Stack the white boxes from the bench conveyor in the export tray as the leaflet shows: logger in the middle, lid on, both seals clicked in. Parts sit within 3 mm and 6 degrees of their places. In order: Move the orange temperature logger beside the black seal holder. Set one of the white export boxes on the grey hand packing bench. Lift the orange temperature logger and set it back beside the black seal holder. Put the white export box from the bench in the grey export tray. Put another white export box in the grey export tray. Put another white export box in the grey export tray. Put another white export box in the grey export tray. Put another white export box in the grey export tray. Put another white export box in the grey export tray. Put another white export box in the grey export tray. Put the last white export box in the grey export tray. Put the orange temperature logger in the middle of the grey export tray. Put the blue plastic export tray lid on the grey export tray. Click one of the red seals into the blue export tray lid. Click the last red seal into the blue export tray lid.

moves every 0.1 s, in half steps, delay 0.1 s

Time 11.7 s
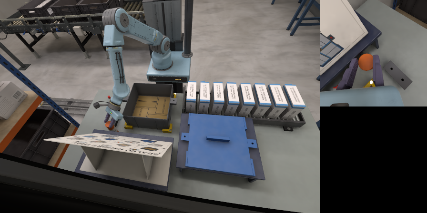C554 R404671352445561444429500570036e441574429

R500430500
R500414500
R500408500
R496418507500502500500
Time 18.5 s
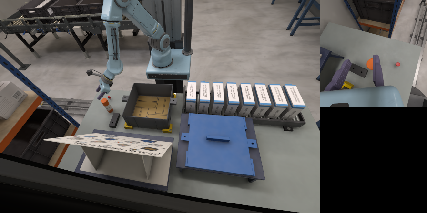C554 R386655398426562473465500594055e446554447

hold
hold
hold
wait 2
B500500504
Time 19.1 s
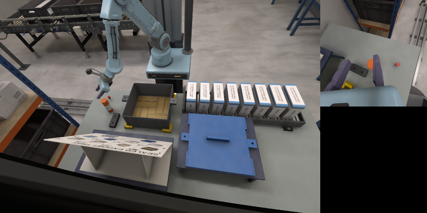C554 R386654398426562473465500594055e446552447

B500500511
B500500519
B500500528
B500500537
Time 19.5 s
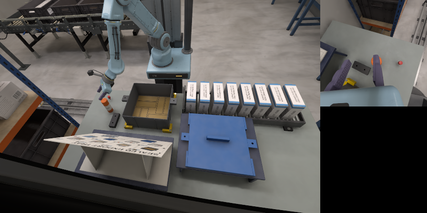C554 R391654394427562470462500592055e448552446

B500501544
B500501550
B500501557
B500500562
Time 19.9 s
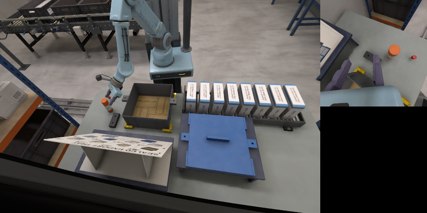C554 R408654382432562460449500586055e456552441

B500500568
B500501574
B501501576
B501501580
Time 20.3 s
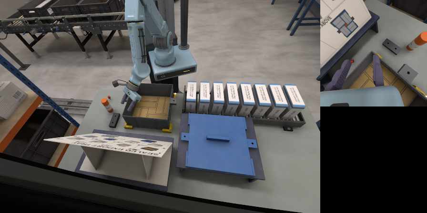C554 R435654368442562446432500573055e470552436

B500501581
B500501582
B500501581
B501500581
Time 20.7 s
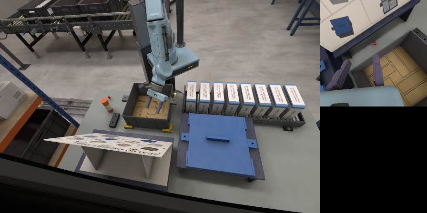C554 R471654360457562434416500555055e487552434

B501500580
B500501576
B500500574
B500500570
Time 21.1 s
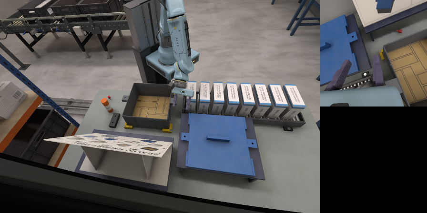C554 R506654360474562426406500533055e505552436

B500500563
B500500558
B500500552
B500500545
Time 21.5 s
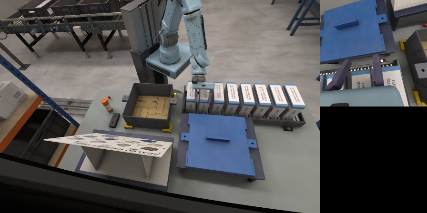C554 R533654366489562422401500514055e518552441

B500500538
B500500530
B500500521
B500500513
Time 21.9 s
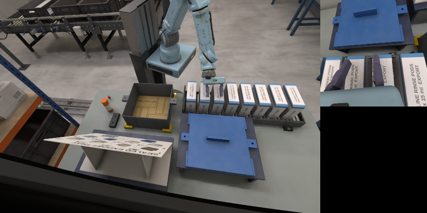C554 R548654372497562421400500504055e525552445

hold
hold
hold
hold
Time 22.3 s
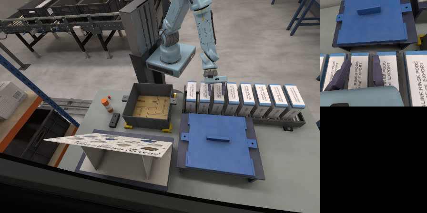C554 R550654373499562421400500502055e526552446

hold
R516500500500500500506
R537500500500502500500
R557500501
R575500502500504500500
